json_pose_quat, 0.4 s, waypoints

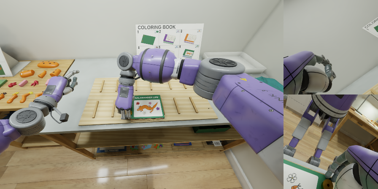R 429 40 43, -1 1 -100, -97 26 1, 26, tips 15 26 125, 24 67 125, 7 67 125, -10 41 66. L 553 294 114, 75 -8 -66, -66 7 -75, 0, tips 33 -78 95, 29 -110 121, 5 -40 64, -10 -38 59. Base. Head -3 49. Camera 179 -4 458, 65 -4 -76, -6 -100 0
{"right": {"position": [0.429, 0.040, 0.043], "rotation": [0.001, 0.609, -0.793, -0.007], "gripper": 0.026, "thumb": [0.015, 0.026, 0.125], "index": [0.024, 0.067, 0.125], "middle": [0.007, 0.067, 0.125], "ring": [-0.010, 0.041, 0.066]}, "left": {"position": [0.553, 0.294, 0.114], "rotation": [0.276, -0.610, 0.678, -0.304], "gripper": 0.000, "thumb": [0.033, -0.078, 0.095], "index": [0.029, -0.110, 0.121], "middle": [0.005, -0.040, 0.064], "ring": [-0.010, -0.038, 0.059]}, "base": [0.000, 0.000, 0.000], "head": [-0.060, 0.862]}

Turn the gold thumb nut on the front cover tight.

{"right": {"position": [0.429, 0.039, 0.043], "rotation": [-0.001, 0.614, -0.789, -0.002], "gripper": 0.021, "thumb": [0.015, 0.031, 0.125], "index": [0.024, 0.064, 0.125], "middle": [0.007, 0.064, 0.125]}, "left": {"position": [0.553, 0.293, 0.114], "rotation": [0.276, -0.610, 0.678, -0.305], "thumb": [0.032, -0.078, 0.095]}, "head": [-0.062, 0.862]}
